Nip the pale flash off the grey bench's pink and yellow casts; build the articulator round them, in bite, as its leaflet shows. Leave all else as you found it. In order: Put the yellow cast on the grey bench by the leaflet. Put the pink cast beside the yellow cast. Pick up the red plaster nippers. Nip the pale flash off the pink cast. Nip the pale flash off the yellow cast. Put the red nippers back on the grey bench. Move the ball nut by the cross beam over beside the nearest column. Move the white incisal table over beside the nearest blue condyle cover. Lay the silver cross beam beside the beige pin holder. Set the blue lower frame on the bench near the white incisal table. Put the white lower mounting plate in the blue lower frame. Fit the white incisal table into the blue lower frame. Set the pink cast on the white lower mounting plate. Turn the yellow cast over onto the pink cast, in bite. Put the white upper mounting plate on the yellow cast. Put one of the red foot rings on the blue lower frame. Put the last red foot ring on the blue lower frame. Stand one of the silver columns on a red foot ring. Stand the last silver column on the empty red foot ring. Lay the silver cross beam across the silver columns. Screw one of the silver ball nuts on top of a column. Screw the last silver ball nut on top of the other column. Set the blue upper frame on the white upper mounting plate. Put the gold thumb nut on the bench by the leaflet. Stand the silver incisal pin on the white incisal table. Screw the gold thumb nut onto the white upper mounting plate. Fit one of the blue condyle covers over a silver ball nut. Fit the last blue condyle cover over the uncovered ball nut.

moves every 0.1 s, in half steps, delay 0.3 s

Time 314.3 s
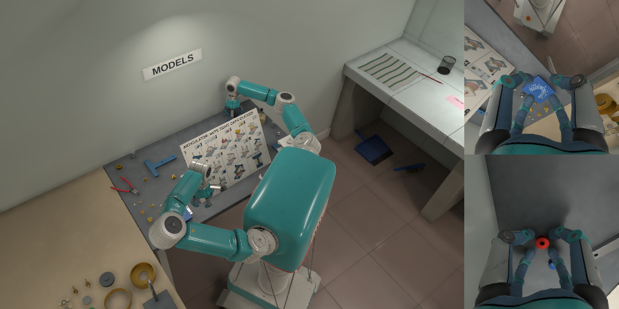C550 R512864629499600500491500400035t500476623i525500623m500524623r476500623e576811594 L482823459500600501561500421038t500526623i526500623m500474623r474500623e460758390

hold
hold
Rt500504500i495500500m500496500r504500500
Rt500505500
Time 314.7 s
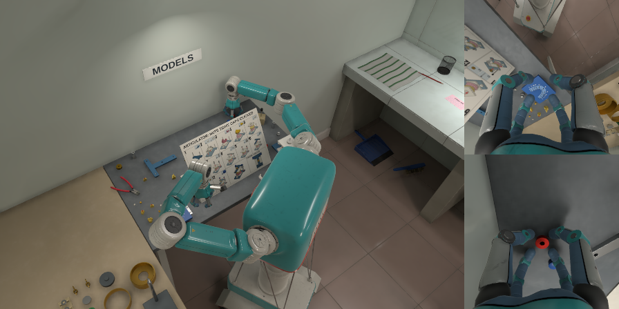C550 R512864629500600500491500400035t500476623i525500623m500525623r476500623e576811594 L482823459500600501561500421038t500526623i526500623m500474623r474500623e460758390

Rm500496500r505500500
R501506498t500505500i495500500m500495500r505500500
Rt500505500i495500500r505500500
Rt500505500i495500500m500495500r505500500
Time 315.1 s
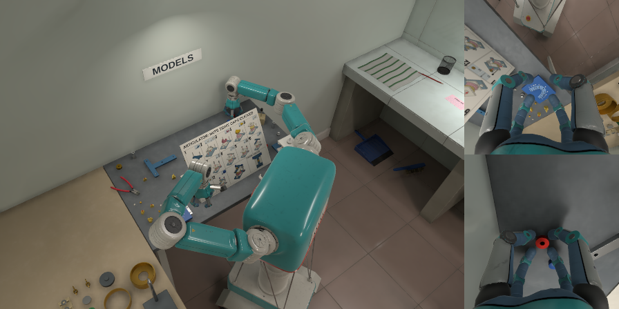C550 R512864629500600500491500400030t500479623i522500623m500522623r479500623e576811594 L482823459500600501561500421038t500526623i526500623m500474623r474500623e460758390

R502506496498500499500t500506500i494500500m500495500r505500500
Rt500506500i494500500m500495500r505500500
Rt500506500i499500500m500500499r500500499
Rt500503498i495500497m500495497r505500497
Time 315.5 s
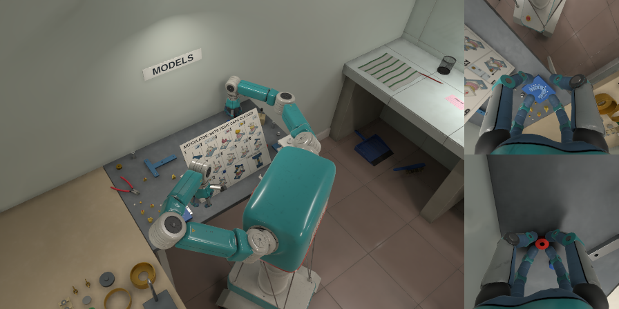C550 R512864630500600501491501400021t500483624i517500623m500517623r483500623e576811594 L482823459500600501561500421038t500526623i526500623m500474623r474500623e460758390

Rt500506496i490500495m500489495r510500495
hold
Rm500490496
Rm500491496
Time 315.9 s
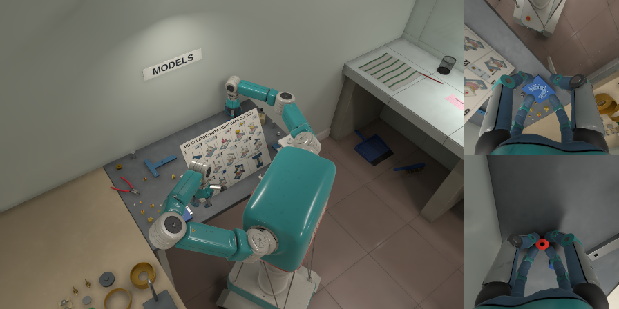C550 R512863630500600501490501400018t500486624i516500624m500517623r484500623e576810594 L481823459500600501561500421038t500526623i526500623m500474623r474500623e460758390

hold
hold
R499488497
R503470495
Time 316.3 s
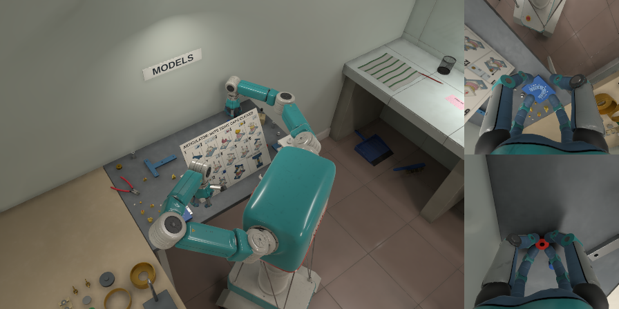C550 R512864629500600500491500400017t500486623i515500623m500516623r485500623e576811594 L481823459500600501561500421038t500526623i526500623m500474623r474500623e460758390

R518448487
R538438475e551468511
R556442464500492500500e574462510
R568450455500484500500
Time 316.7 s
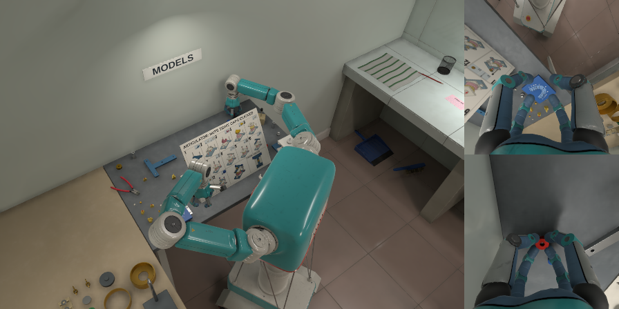C550 R513860629500600500491500400017t500486623i516500623m500516623r485500623e577809595 L481823459500600500561500421038t500526623i526500623m500474623r474500623e460758390

R575456449500480500500
R578460449500480500500
R579464447500478500500
R579468447500478500500
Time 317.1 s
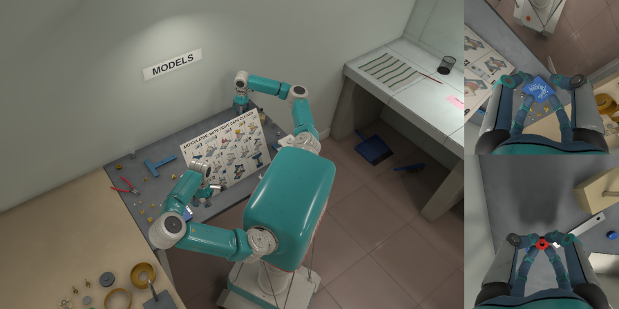C550 R525849620500600500498500400017t500486623i516500623m500516623r485500623e591802597 L481823459500600500561500421038t500526623i526500623m500474623r474500623e460758390

R579470447498480499500
R580472445498480499500
R580474445500480500500t500505498i491501496r509501496
R579476447500480500500i491501496r509501496
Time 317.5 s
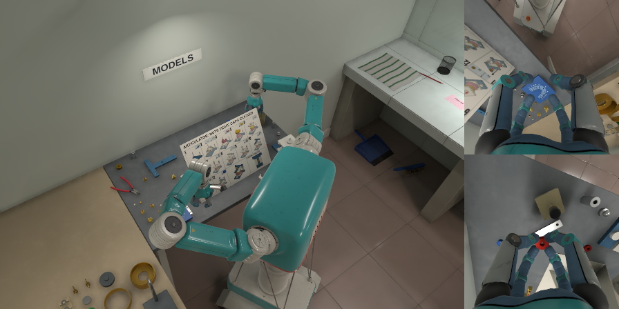C550 R542842609500600501514501401017t500486623i516500623m500516623r485500623e611791594 L481823459500600500561500421038t500526623i526500623m500474623r474500623e460758390

R570478454498482499500i491501495r509501496
R559482462497486501500i491501495r509501496
R546486470499490502500i491501496r508501497e531458451
R532490479500492500500i491501496r508501496e522476467
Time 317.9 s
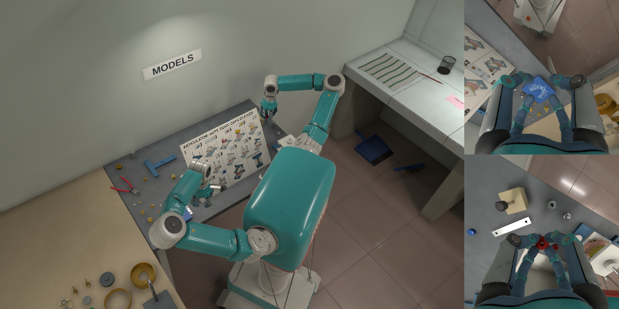C550 R559837598500600501529501404017t500486623i516500623m500516623r485500623e627770581 L482823459500600500561500421038t500526623i526500623m500474623r474500623e460758390

R521494486i491502496r509502496
R513496493498498499500i491502496r509502496
R505496498500498500500i491502496r509502496
Ri491502496r509502496
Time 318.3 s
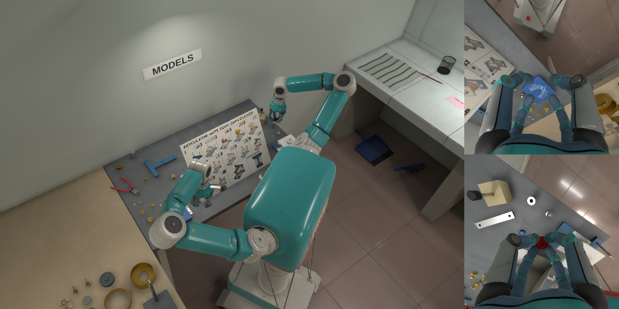C550 R568835592499600501536501407017t500486623i515500623m500516623r485500623e634759570 L482823459500600501561500421038t500526623i526500623m500474623r474500623e460758390

R501498498i491502496r509502496
Ri491502496r509502496
Ri491502496r509502496
R500498500i491502496r509502496
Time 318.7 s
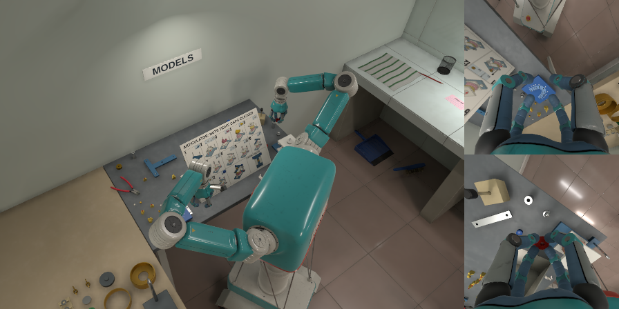C550 R569835591499600500537501407017t500486623i515500623m500516623r485500623e635758568 L482823459500600500561500421038t500526623i526500623m500474623r474500623e460758390

Ri491502496r509502496 L502498501 B500500498
R497498501i491502496r509502496 L501498503 B500500496
Ri491502496r509502496 L503498504500502500500 B500500494
R498498499i491502496r509502496 L502498505 B500500492
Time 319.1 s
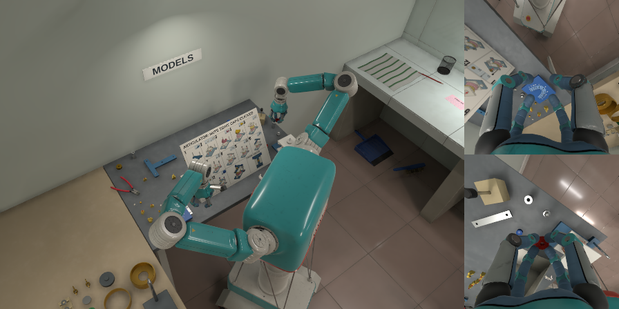C550 R569835591499600500537501407017t500486623i515500623m500516623r485500623e635758568 L482823459500600501561500421038t500526623i526500623m500474623r474500623e460758390

R498496499500498500500i491502496r509502496 L504496505500502500500 B500500490
R496496500i491502497r509502496 L504496505 B500499489
R490498501500498500500i491502497r509502496 B500499488
R486498501500496500500i491502496r509502496 L501498503500502500500 B500499488
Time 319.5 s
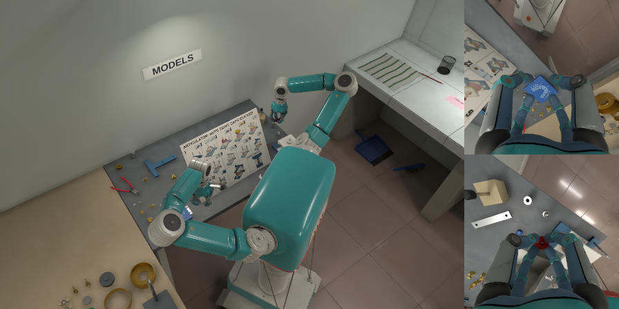C550 R570835591500600500536500407017t500486623i515500623m500516623r485500623e635759568 L481823461500600500560500420038t500526623i526500623m500474623r474500623e459758392

R482498499500496500500i491502496r509502496 L504498502 B500498487
R480498499502496501500i491502496r509502496 L504498502 B500498486
R479498500500494500500i491502496r509502496 L503498504 B500497485
R478496502500494500500i491502496r509502496 L503498504 B500496484
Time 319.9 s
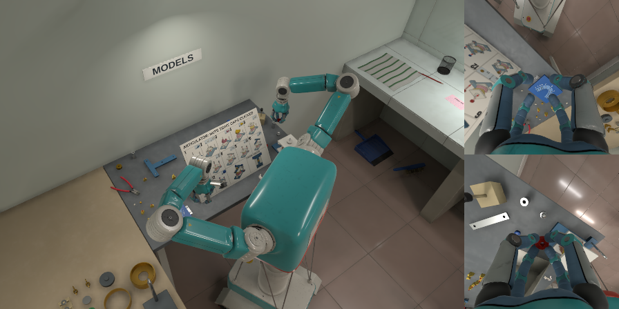C550 R571835591500600500535500406017t500486623i516500623m500516623r485500623e638761568 L482823464501600500556500417038t500526623i526500623m500474623r474500623e457758396

R476498503500496500500i491502496r509502496 L504498505 B500496483
R475498500500494500500i491502496r509502496 L504496505500502500500 B500495482
R474498502500494500500t500504498i491502496r509502496 L504496505 B500494481
R471498503500494500500i491502496r509502496 L504498505 B500494481
